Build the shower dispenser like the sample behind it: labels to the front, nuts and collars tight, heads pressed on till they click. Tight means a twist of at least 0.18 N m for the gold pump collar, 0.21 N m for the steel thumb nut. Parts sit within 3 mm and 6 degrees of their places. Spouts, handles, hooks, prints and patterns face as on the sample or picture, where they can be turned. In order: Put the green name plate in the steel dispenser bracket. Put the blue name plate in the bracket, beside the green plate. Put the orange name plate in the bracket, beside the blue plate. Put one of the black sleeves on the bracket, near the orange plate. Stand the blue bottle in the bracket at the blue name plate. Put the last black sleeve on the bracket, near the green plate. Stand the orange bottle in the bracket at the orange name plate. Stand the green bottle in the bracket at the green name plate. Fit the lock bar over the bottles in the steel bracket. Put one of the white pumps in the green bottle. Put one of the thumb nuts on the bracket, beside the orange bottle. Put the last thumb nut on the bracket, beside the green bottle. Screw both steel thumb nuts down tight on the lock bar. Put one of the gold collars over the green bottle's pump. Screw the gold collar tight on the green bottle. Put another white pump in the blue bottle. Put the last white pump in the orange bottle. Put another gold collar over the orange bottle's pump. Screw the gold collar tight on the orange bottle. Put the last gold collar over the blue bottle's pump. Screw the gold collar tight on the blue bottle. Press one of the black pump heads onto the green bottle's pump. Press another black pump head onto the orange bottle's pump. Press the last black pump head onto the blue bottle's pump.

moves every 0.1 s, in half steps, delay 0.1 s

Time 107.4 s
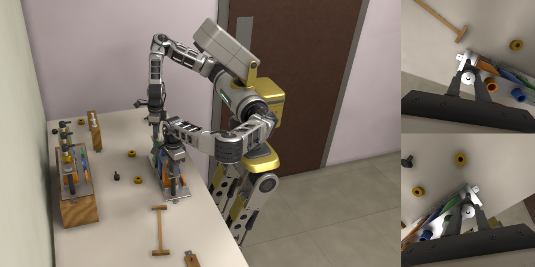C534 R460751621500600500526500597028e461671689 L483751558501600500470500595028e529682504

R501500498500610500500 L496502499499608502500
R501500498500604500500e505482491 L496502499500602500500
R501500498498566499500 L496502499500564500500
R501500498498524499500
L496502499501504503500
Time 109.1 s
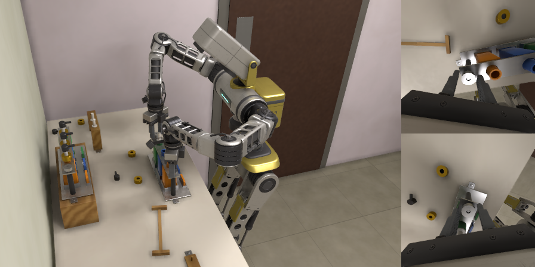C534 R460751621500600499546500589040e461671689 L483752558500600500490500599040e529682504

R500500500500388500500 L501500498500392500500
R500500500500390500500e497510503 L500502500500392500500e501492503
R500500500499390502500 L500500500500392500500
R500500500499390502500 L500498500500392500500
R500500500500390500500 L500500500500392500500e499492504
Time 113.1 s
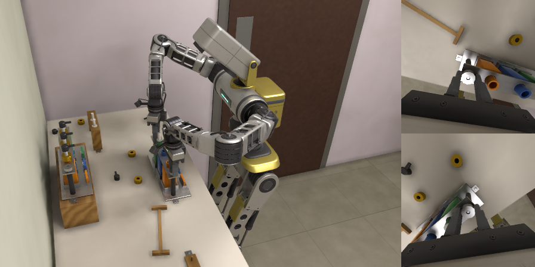C534 R460751621500600500536500593028e461672689 L483752558501600500479500598029e529682504

R501500498498610499500 L494502498499608502500
R501500498498604499500 L494502498499600502500
R501500498500566500500 L496502499499564502500
R501500498500524500500
L496502501502504501500
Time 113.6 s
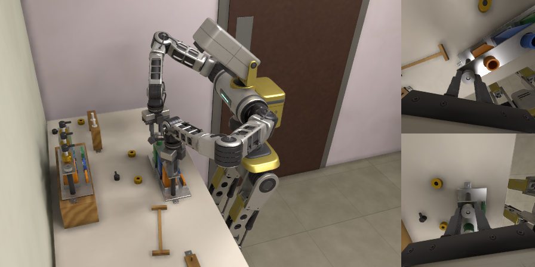C534 R460751621500600500588500548028e462669688 L483752558501600500546500589029e529684503

hold
hold
R500500500500500500500 L500500500500500500500
hold
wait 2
R501500498500492500512 L498500499500492500511
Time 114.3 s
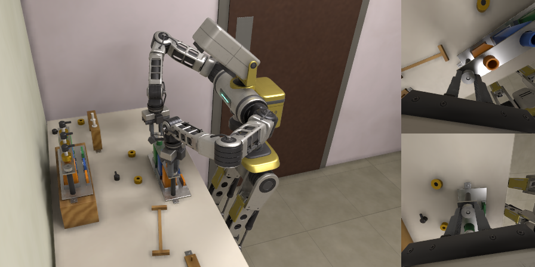C534 R460751621500600500588500548028e462669688 L483752558501600500547500588029e529684503

R501498498498478499500 L496502499500476500500
R501498498498442499500 L496502501500442500500
R500500500500408500500 L497500501500412500500
R500502500500392500500 L500498500499396502500e502492501
R498500499500390500500 L501500498500392500500
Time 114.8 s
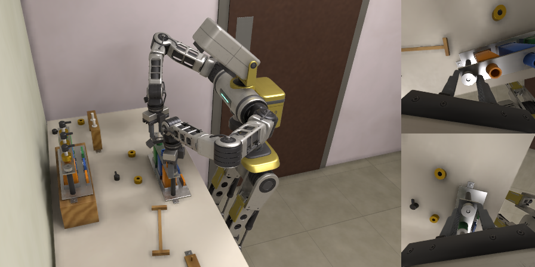C534 R460751621500600500554500584040e461672689 L482752558500600500499500600040e529684504

R500500500500390500500e497510503 L500500500500392500500e501490503
R500500500499390502500 L500500500500392500500
R500500500499390502500 L502500501500392500500
R500500500500390500500 L502500501500392500500e499492502
R500500500500390500500 L500500500500392500500
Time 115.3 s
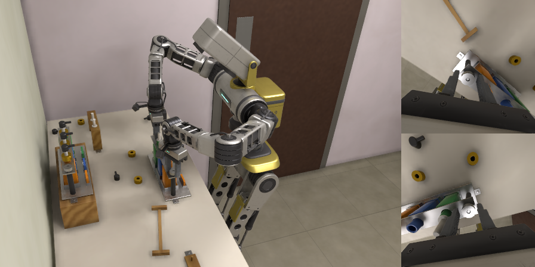C534 R460751621500600500457500590040e460675690 L483752558500600500415500553040e529682504

R500500500500390500500e498508506 L499500502500392500500
R500502500500390500500 L500500500500392500500
R500500500500390500500 L500500500500392500500e499490504
R500500500500390500500 L500500500500392500500
R500500500500390500500e499506504 L500500500500392500500
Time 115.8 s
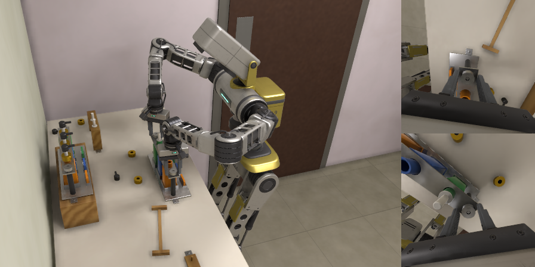C534 R460751621500600500401500510040e459678691 L483752558500600500409500458040e528680505

R500500500500390500500 L500500500500392500500e502490501
R500500500500390500500 L500500500500392500500
R499500502498390499500 L500500500500392500500
R500500500498390499500e499506504 L500500500500392500500e501490503
R500500500499390502500 L500500500500392500500
